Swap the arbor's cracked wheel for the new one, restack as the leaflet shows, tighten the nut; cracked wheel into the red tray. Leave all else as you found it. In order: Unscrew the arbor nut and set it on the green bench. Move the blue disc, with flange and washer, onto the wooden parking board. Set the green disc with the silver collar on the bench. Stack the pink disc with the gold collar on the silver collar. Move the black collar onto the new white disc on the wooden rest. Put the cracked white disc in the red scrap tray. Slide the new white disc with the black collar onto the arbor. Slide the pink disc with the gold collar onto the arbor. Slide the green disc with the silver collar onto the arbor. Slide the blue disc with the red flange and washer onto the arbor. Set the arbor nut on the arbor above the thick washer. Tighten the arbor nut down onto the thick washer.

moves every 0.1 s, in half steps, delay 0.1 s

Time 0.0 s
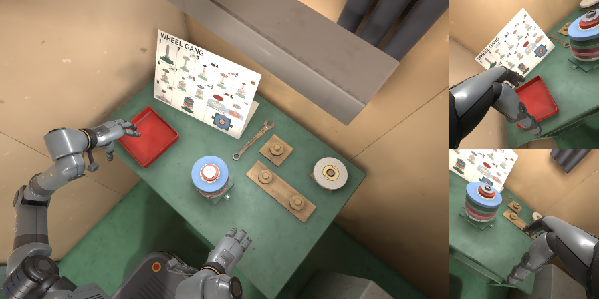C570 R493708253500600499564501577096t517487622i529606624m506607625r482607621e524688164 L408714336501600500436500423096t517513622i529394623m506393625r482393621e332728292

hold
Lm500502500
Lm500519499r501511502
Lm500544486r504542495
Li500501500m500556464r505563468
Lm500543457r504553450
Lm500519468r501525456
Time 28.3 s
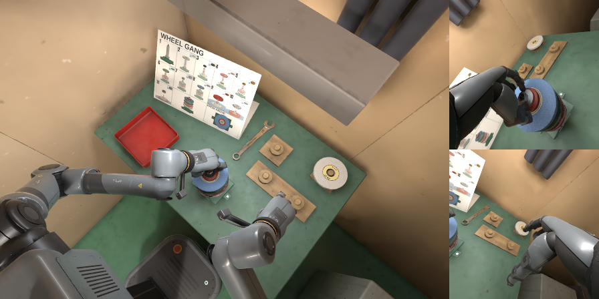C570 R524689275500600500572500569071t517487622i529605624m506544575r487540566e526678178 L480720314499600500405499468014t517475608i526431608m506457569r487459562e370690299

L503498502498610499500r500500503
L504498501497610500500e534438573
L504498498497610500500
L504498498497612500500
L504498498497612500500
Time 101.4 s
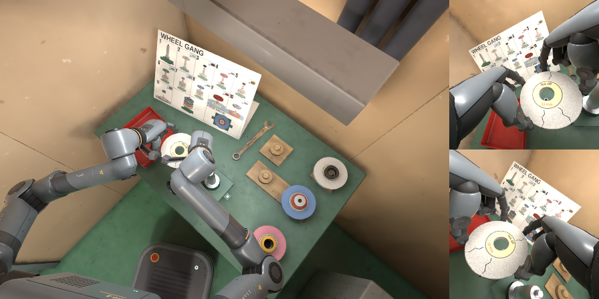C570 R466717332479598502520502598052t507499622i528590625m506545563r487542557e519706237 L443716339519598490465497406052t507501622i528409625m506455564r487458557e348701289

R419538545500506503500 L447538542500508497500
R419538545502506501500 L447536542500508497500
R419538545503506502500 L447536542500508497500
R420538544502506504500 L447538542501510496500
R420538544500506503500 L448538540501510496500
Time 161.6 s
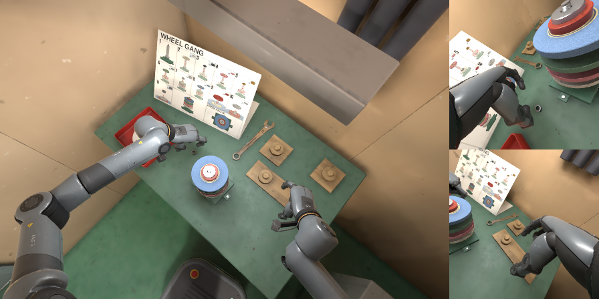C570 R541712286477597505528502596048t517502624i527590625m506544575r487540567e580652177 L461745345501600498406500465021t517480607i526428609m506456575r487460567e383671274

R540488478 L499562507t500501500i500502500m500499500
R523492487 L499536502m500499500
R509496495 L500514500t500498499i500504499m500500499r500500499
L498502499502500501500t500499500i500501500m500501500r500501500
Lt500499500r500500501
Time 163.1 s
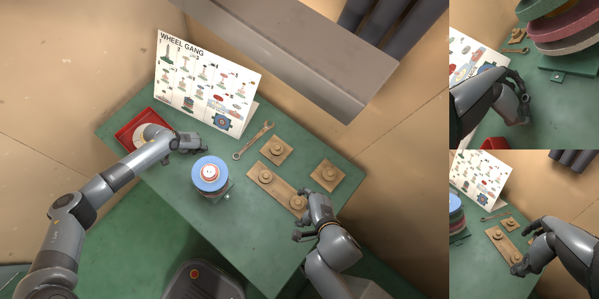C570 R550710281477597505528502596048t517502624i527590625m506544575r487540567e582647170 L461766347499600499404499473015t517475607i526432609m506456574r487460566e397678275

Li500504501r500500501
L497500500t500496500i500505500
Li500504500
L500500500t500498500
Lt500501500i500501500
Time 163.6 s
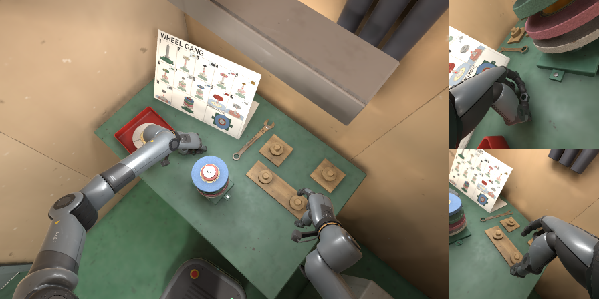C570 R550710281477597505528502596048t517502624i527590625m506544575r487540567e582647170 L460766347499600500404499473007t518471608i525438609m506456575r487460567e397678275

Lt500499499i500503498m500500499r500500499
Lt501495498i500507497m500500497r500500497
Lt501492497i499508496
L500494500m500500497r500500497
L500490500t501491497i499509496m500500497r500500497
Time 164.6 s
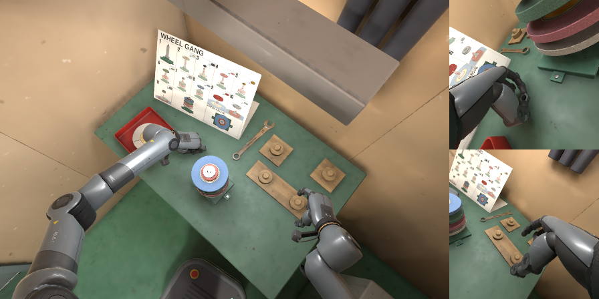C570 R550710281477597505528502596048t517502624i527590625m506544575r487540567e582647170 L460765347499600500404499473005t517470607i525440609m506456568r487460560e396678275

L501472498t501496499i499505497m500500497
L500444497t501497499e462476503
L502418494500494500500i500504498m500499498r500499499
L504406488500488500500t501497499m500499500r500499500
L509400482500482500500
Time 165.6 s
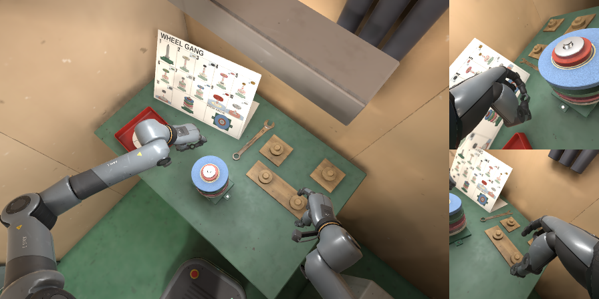C570 R550710281477597505528502596048t517502624i527590625m506544575r487540567e582647170 L465729339499600500414500449006t517471607i525440609m506455566r487458558e376667271

L535444439500438500500t501496499i500505498
L535454439500436500500m500500499r500500499
L535460439500434500500
L534462440500436500500m500500498r500499498
L531476451500448500500
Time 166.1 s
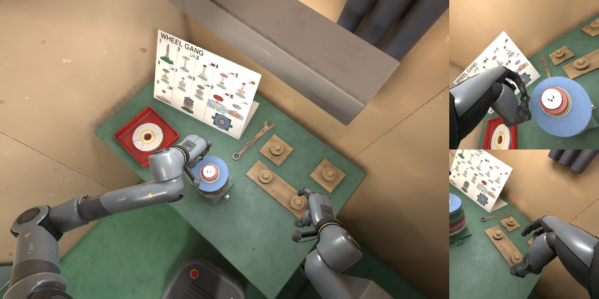C570 R550710281477597505528502596048t517502624i527590625m506544575r487540567e582647170 L473715323500600500456500410006t517471607i525440609m506455565r487458558e379677266

L524496460499460502500t501497499i500504498
L515518474499474502500m500500501r500500501
L507532488499488502500
L501526496t500497499r500501501
L501514498m500500501
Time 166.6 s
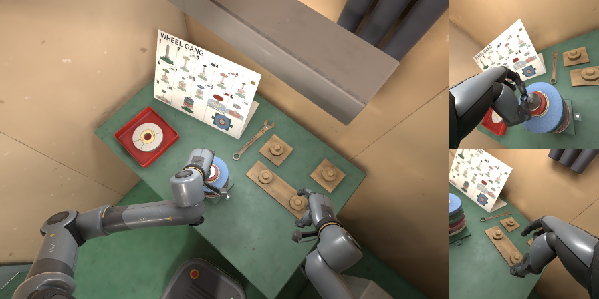C570 R550710281477597505528502596048t517502624i527590625m506544575r487540567e582647170 L478715314500600500487500401006t518471607i525440609m506455565r486457558e390685264

L501506498500500500500r500501501
hold
hold
hold
L503502500
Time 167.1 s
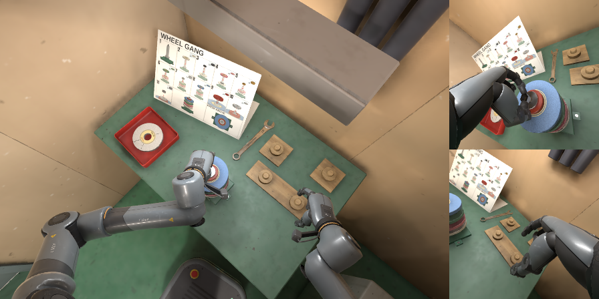C570 R550710281477597505528502596048t517502624i527590625m506544575r487540567e582647170 L479716314500600500487500401006t517471607i525440609m506455566r487458559e390685264

L504504501
L504504501
L503506500
L500506500
L498506499500506500500
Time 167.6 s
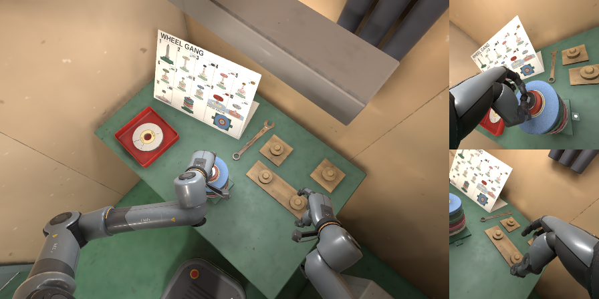C570 R550710281477597505528502596048t517502624i527590625m506544575r487540567e582647170 L479718314500600500487500401006t517471607i525440609m506455566r487458559e390686264

L500506500500546500500
L502508501499588502500
L503506502497608500500t501497499e428422527
L503506502497612500500t502496499i500505498m500500499r500499499
L504504501498608499500t502495499i500506497
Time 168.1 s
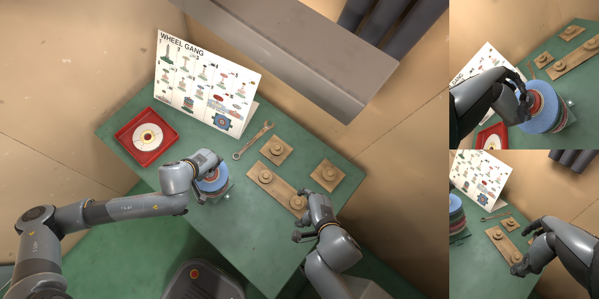C570 R550710281477597505528502596048t517502624i527590625m506544575r487540567e582647170 L480719314499600500430499428006t517471607i525440609m506455566r487458559e379676267

L503504500498602499500t501495499m500500498r500499498
L503504500497598500500
L503504500497596500500t501494498
L503502500498600499500
L502502497498608499500
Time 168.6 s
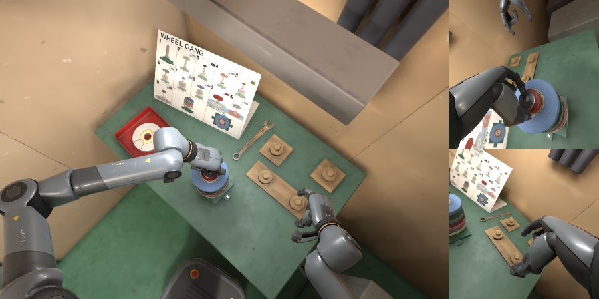C570 R550710281477597505528502596048t517502624i527590625m506544575r487540567e582647170 L481719314499600501401499514006t518471607i525440608m506455564r486457557e379658279

L504502495497612500500i500507497
L504500495497614500500
L502500494499614502500
L501500493499614502500
L499500494499594502500t501497499i500504498
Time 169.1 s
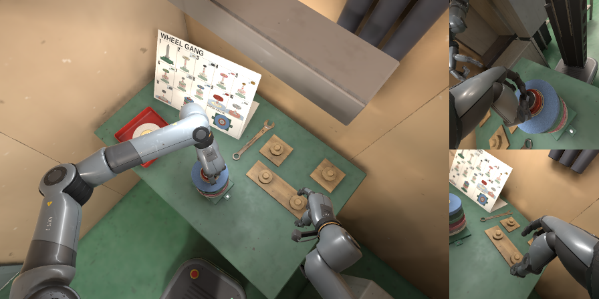C570 R550710281477597505528502596048t517502624i527590625m506544575r487540567e582647170 L482719313501600501461499592006t518470607i525440609m506455564r486457557e400659288

L501498496499554502500t500499500i500501500
L501498496500520503500t500501500i500499500
L500500497t499502500i500498500
Lt499502500i500497500
Lt500503500i500497500
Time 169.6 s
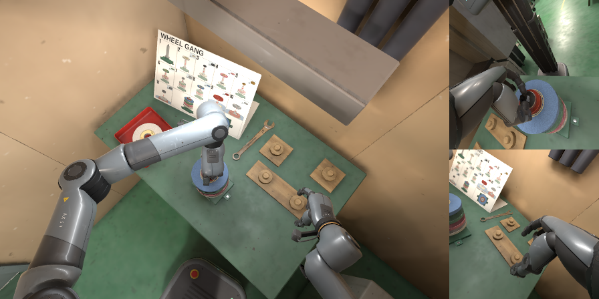C570 R550710281477597505528502596048t517502624i527590625m506544575r487540567e582647170 L481719313500600500495500600009t518472607i525439609m506455564r486457557e411658291

Lt500505500i500494500m500501504r500501503
Lm500500506r500502506
L500500500500496500500t500501500m500500506r500503507
L500500503500458500500t500498500m500500506r500501506
L502502507501416498500m500500505r500500504
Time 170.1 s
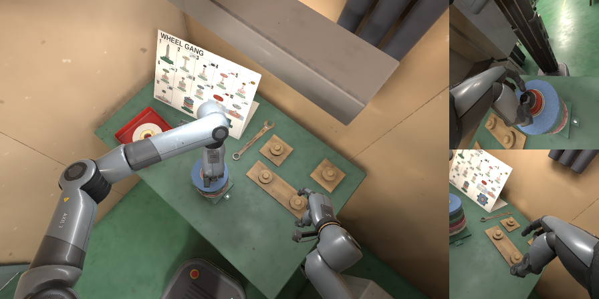C570 R550710281477597505528502596048t517502624i527590625m506544575r487540567e582647170 L482719312500600500490500600016t517477607i526433609m506456569r487460563e411659291

L499502507501394498500m500500504e410502478
L496500505501388498500
L496498502501388498500r500500501
L494500501500388497500m500500501
L494500501501390498500
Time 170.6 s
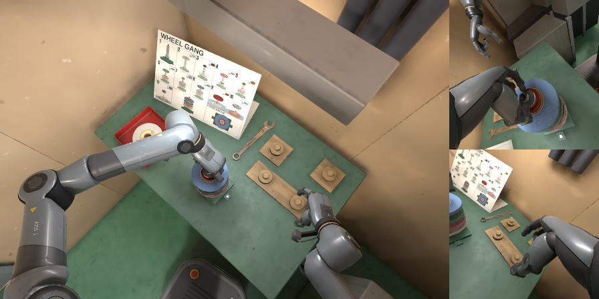C570 R550710281477597505528502596048t517502624i527590625m506544575r487540567e582647170 L481719314498600501412498547014t517475607i526433609m506456574r487459566e390659284

L498500499501396498500e440526447
Re502492504 L501500496501398496500e462568435
L497500498502396497500
L496498499504394498500e503578441
L498498499504390498500
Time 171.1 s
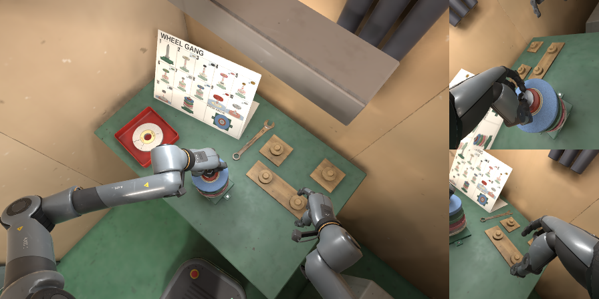C570 R550710281477597505528502596048t517502624i527590625m506544575r487540567e583646170 L480719314499600499412499453014t517475607i526433609m506456575r487459567e376668271

L500498497503388500500
L498498496503388500500t500499500i500501500
L498498496503388500500t500495500i500505500
L501500496502388501500
L501498496503420502500i500505500e584532497
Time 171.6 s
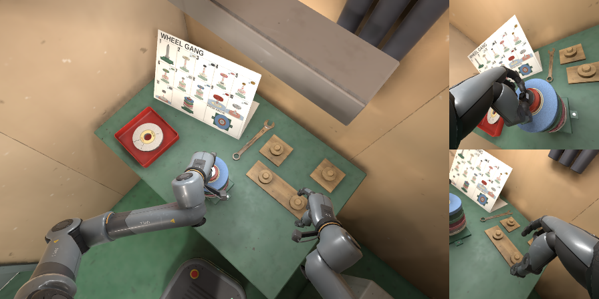C570 R550710281477597505528502596048t517502624i527590625m506544575r487540567e583646170 L479719313501600499495499400010t517472607i526435609m506456575r487459567e391689260

L501498496502466504500i500504500
L498498499500492503500t500499500i500500499
Lt500499500i500500499
L498500499500500500500t500502500i500502499
Lt500498499i499506498m500500499r500500499
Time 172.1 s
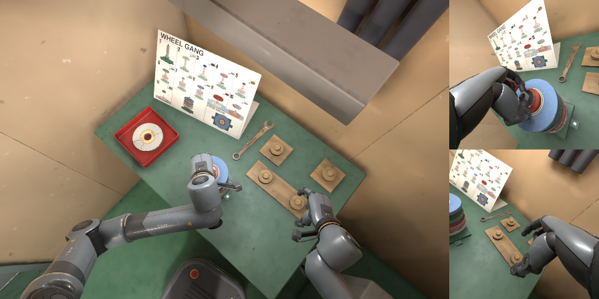C570 R550710281477597505528502596048t517502624i527590625m506544575r487540567e583646170 L479719313500600500521500402007t518470607i525437609m506456575r487459567e402693259

L503500500500514500500t500495498i499509497m500500497r500500497
L502500501500554500500t501492497i499510496
L499500502498592499500m500500497r500500497
L500500500498608499500t502492497m500500497r500500497e402440517
L502502501500610500500m500500497
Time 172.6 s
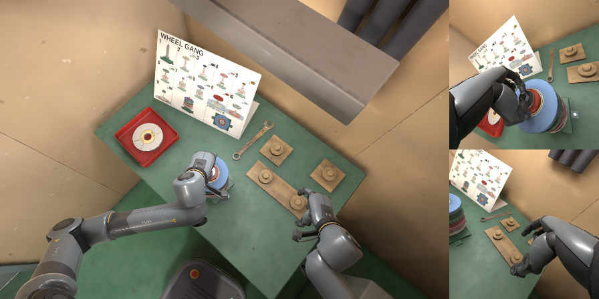C570 R550710281477597505528502596048t517502624i527590625m506544575r487540567e583646170 L479719314500600499474499403005t517469607i525440608m506456571r487459563e391689260

L503502500498610499500t501493497m500500497r500500497
L504502501498610499500t502494498m500500497r500500497
L504502501498606499500t502495498i499507497m500500497
L503502500497604500500m500500497r500499497
L503502500497604500500t502495498i499505498m500500497
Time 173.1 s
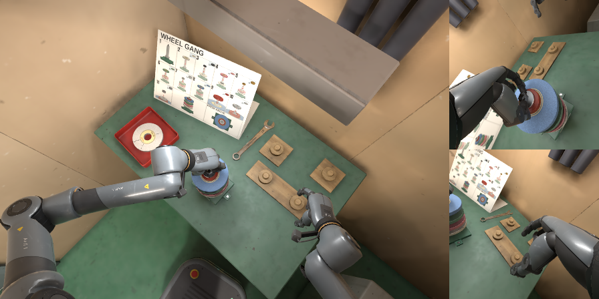C570 R550710281477597505528502596048t517502624i527590625m506544575r487540567e583646170 L480719314499600500404499470005t516469607i525440608m506456567r487459559e376668270

L504500501497604500500m500500497
L504500498497606500500t502495499m500499498r500499499
L505500497497610500500
L505498497497612500500
L505500497497610500500
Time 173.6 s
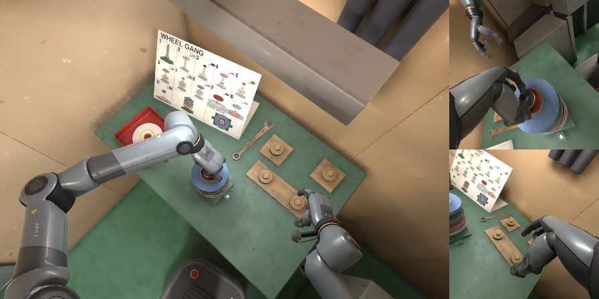C570 R550710281477597505528502596048t517502624i527590625m506544575r487540567e583646170 L481719314499600501423499564006t518470607i525440608m506455563r486458557e389661283

L505500497497610500500
L504498495499604502500t500496499i500503499
L502498497499568502500t500499500i500501500
L503498500500522503500t500501500i500499500
L502498501500464503500t500501500
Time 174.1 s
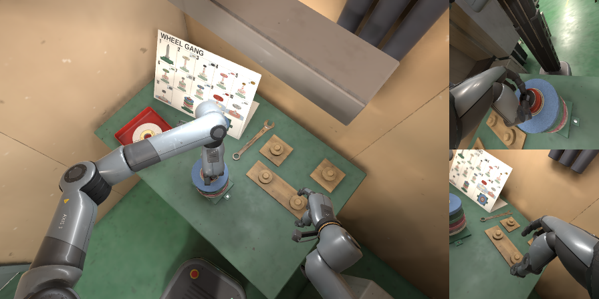C570 R550710281477597505528502596048t517502624i527590625m506544575r487540567e583646170 L482719313501600500492500600007t518471607i525440609m506455563r486458557e411660290

L500500503502416501500t500502500i500498500
L498502503500392500500t500503500
L495500503498388499500t500505501i501494500m500501502r500501502e401502468
L493500502501388498500t500505501m500501505r500501505
L494500501501388498500t499502500m500500506r500501505
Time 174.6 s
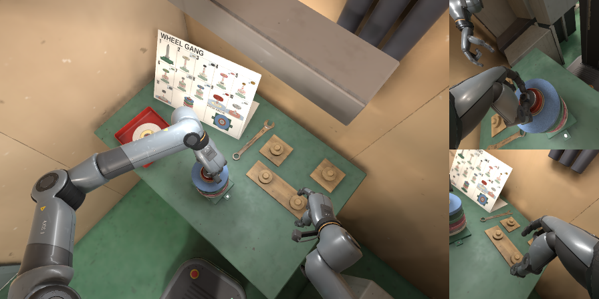C570 R550710281477597505528502596048t517502624i527590625m506544575r487540567e583646170 L482720314499600500422499562014t518475608i526435609m506455564r487458558e395662285

L496500499501392498500t499499499m500500506r500501506
L498500499501396498500t500498499m500500506r500501505e444522448
L500500497501398498500m500501505r500501504e463552440
L497500498502398497500
L497500498504394498500m500500502r500500501
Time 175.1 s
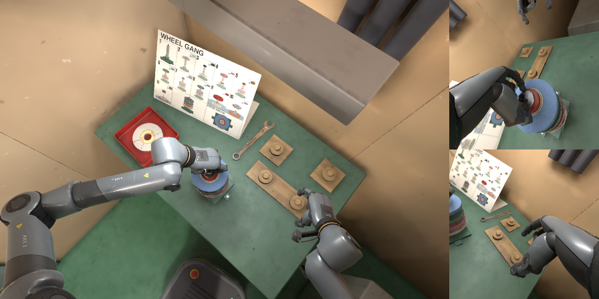C570 R550710281477597505528502596048t517502624i527590625m506544575r487540567e583646170 L480719314499600499405498469015t517475607i526432609m506456574r487460566e377666273

L497500498503390500500r500500501
L500498497503388500500
L500498497503388500500t500499500i500502500
L500500497503386500500t500495500i500505500
L498500496503390502500
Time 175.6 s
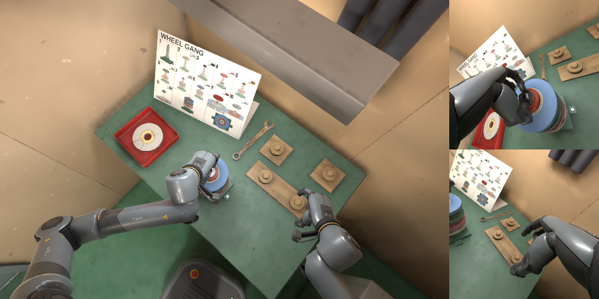C570 R550710281477597505528502596048t517502624i527590625m506544575r487540567e583646170 L479719314501600499476499403014t518475607i526433609m506456575r487460567e386685261

L501498496503424502500i500505500
Li500504500
L498500499500494503500t500499500i500500499
Lt500498500i500499499
L498498499500502500500t500501500i500502499
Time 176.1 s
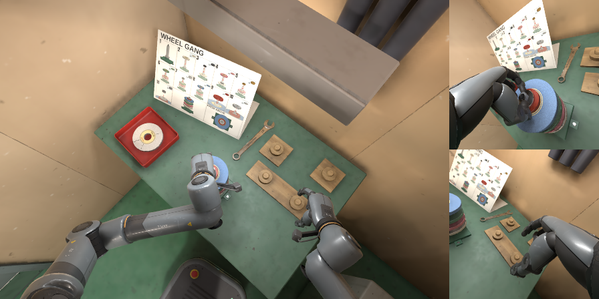C570 R550710281477597505528502596048t517502624i527590625m506544575r487540567e583646170 L479719313500600500520500402007t518470607i525437609m506456575r487460567e401693258

L500500500500536500500t500498498i499506498m500500498r500500499
L500500503499580502500t500495497i499509496m500500497r500500497e419464512
L500502503497604500500t501493497i499510496
L502500501498610499500t501493498m500500497r500500497
L502500501498610499500m500500497r500500497e421424529
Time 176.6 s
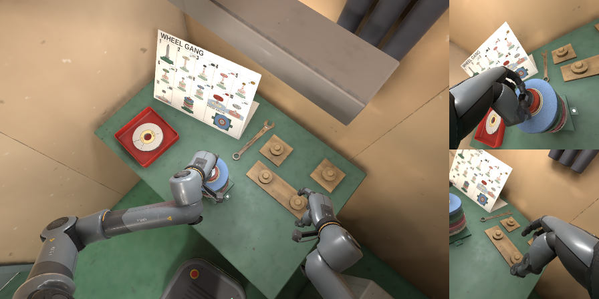C570 R550710281477597505528502596048t517502624i527590625m506544575r487540567e583646170 L480720314499600499462499407005t517469606i525440608m506456572r487460564e389687261

L503502500498610499500t501492497m500500497r500500497
L503500500498608499500t502493497m500500497r500500497
L502500501498606499500t502494498i499507498m500500497r500500497
L503502502498604499500i499506498m500500497
L504500501497604500500t502494498m500500497r500499498e538468548
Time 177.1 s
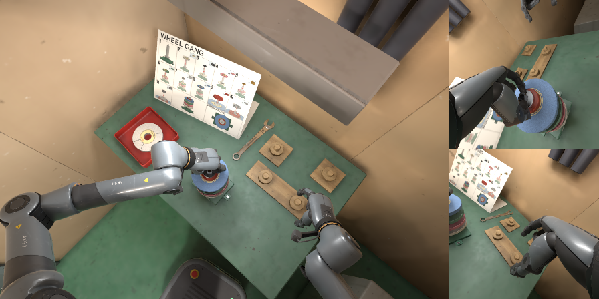C570 R550710281477597505528502596048t517502624i527590625m506544575r487540567e583646170 L480720314499600501402499482005t517469607i525440608m506456567r487460559e376666272

L504500501496606499500t501495498i499505498m500500497r500499498
L506500499496608499500
L504500498498610499500i500504498m500499498r500499499
L505500497498610499500t501495498
L505498497499610502500r500498499
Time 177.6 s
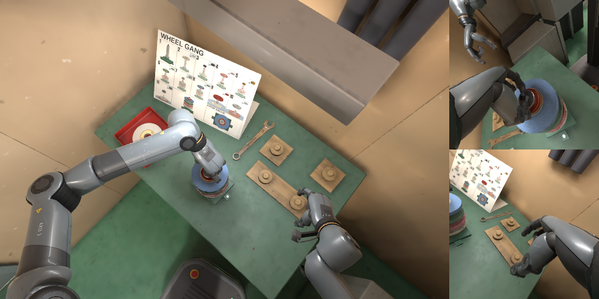C570 R550710281477597505528502596048t517502624i527590625m506544575r487540567e583646170 L481720314500600501431499573006t517470607i525440608m506455564r487459557e392662284

L505498497499610502500t501496499
L505498497499584502500t500498499i500502499r500499500
L504496498499544502500t499500500i500501500r500501501
L503498500500488503500t499501500i500499500
L502500501502430501500t499502500i500499500
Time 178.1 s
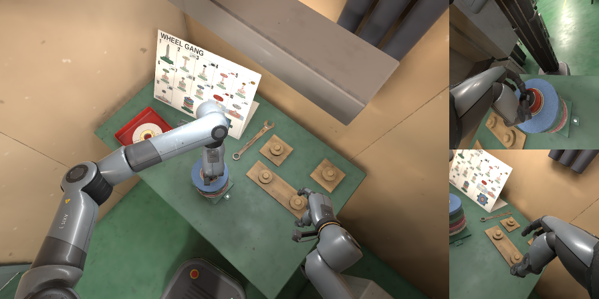C570 R550710281477597505528502596048t517502624i527590625m506544575r487540567e583646170 L482720313501600500492500600007t518471607i525439609m506455563r486458557e411661290

L500500503500398500500t500503500i500498499e415506479
L495500503500390500500t500504500i500497500
L495500503501388498500t500505500i500494500m500501505r500501504
L496500502501388498500m500502507r500502506
L496500499501390498500t500500501m500501508r500502506
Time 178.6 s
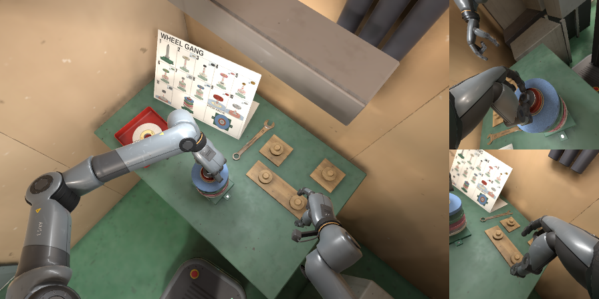C570 R550710281477597505528502596048t517502624i527590625m506544575r487540567e583646170 L481720314498600501414498552015t517476607i526434609m506456566r487459559e392662284

L496502499501394498500t500498500m500500506r500501505e433508452
L497500498502398497500m500500505r500500504e453538443
L498500499502400497500t500499500m500500503
L500500497502398497500
L498498496504392498500e521582445
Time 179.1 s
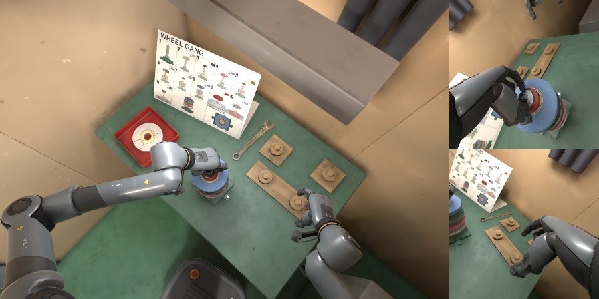C570 R550710281477597505528502596048t517502624i527590625m506544575r487540567e583646170 L480720314499600499409499459014t517475607i526432609m506457574r487460566e376668271

L497498498503388500500
L497500498503388500500
L500500497502388501500t500495500i499505500
L500498497503388502500
L501498496503408502500
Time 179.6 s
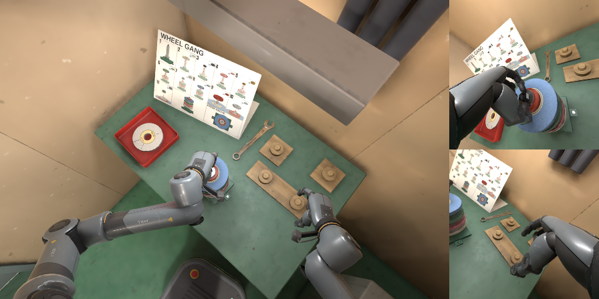C570 R550710281477597505528502596048t517502624i527590625m506544575r487540567e583646170 L479719314501600499488499401011t517473608i526434609m506456574r487460567e390688259

L501500496502452501500i499504500
L500500497500486503500
Lt500499500i500499500
Lt500498500i500499500
L500500500500520500500t501499499i500504499e474490507
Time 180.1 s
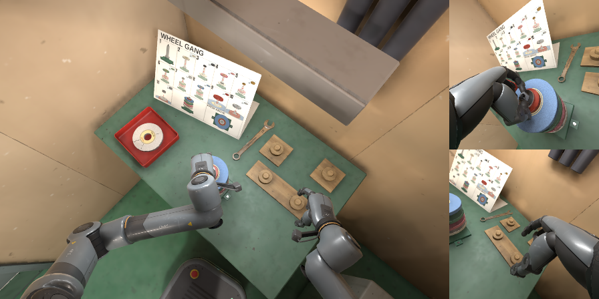C570 R550710281477597505528502596048t517502624i527590625m506544575r487540567e583646170 L479719313500600499520499402007t517470608i525437609m506456574r487460567e402694258

L502500501500564500500t501496498i500508497m500500497r500500497
L500502503500596500500
L500502503498608499500t501495498i500507497m500500497r500500497
L502500501498610499500t501494497m500500497r500500497e418428527
L503500500498610499500t501493497i500507497m500500497r500500497
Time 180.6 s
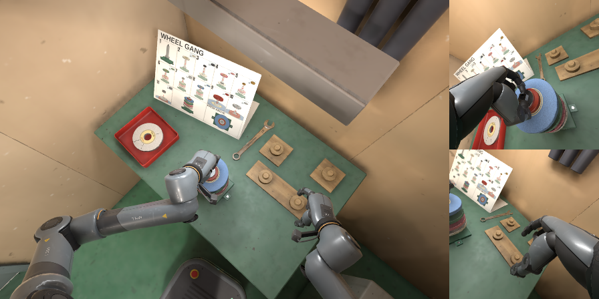C570 R550710281477597505528502596048t517502624i527590625m506544575r487540567e583646170 L480720314499600500451499413005t517469607i525439608m506456571r487460563e386686261

L504500501498608499500m500500497r500500497
L504500501498606499500t501492497i499509496m500500497r500500497
L504500501498604499500t502492498m500500497
L503500502497604500500t502493498i499507497m500500497r500499498e530456552
L504500501497606500500t502494498m500500497r500499498
